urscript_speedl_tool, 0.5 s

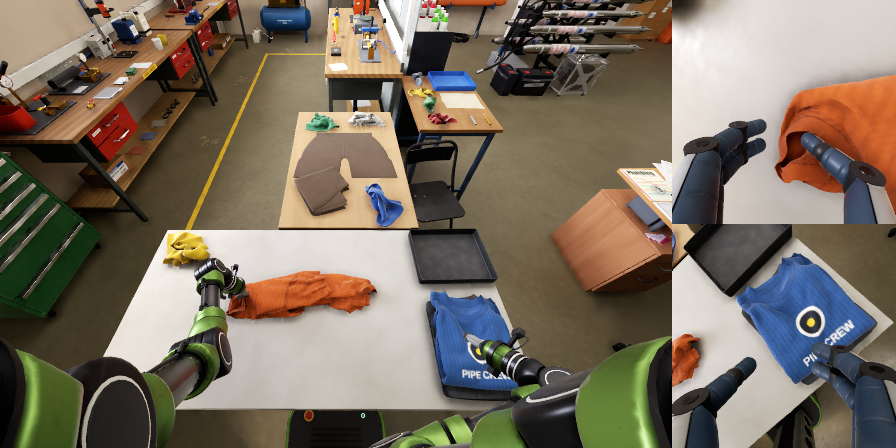R 410 779 172, 15 91 38, 79 11 -60, 60, tips 0 -39 145, 12 38 146, -12 38 146. L -417 990 415, -34 94 9, 94 34 0, 37, tips 0 27 145, 12 -27 146, -12 -27 146. Base. Head 0 52. Camera 1042, 0 79 62, 100 0 0

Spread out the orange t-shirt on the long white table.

speedl(in_tool([0.000, 0.000, 0.000, 0.00, 0.00, 0.00]), a=5) # right
rq_move(133) # right
set_thumb([0.000, 0.000, 0.000]) # right
set_index([0.000, 0.000, 0.000]) # right
set_middle([0.000, 0.000, 0.000]) # right
speedl(in_tool([0.000, 0.004, -0.002, 0.00, 0.00, 0.00]), a=5) # left
rq_move(163) # left
set_thumb([0.000, -0.009, 0.000]) # left
set_index([0.000, 0.003, 0.000]) # left
set_middle([0.000, 0.004, 0.001]) # left
set_base([0.000, 0.000, 0.000])
set_head([0.00, 0.00])
